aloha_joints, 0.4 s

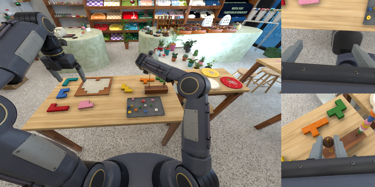R joints -18 50 16 58 -72 66 -108, 704 -82 248, 64 -30 -71, -42 -91 0, 23. L joints -7 12 -8 61 -19 105 -7, 433 342 377, 0 0 -100, 0 -100 0, 110. Torso joints 456. Camera 53 0 670, 69 -1 -73, -1 -100 0
[-0.114, 0.214, -0.140, 1.071, -0.332, 1.836, -0.114, 1.00, -0.318, 0.881, 0.286, 1.010, -1.264, 1.151, -1.878, 0.21, 0.456]

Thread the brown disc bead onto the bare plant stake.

[-0.114, 0.214, -0.140, 1.071, -0.332, 1.836, -0.114, 1.00, -0.292, 0.935, 0.219, 1.154, -1.339, 1.012, -1.695, 0.16, 0.456]
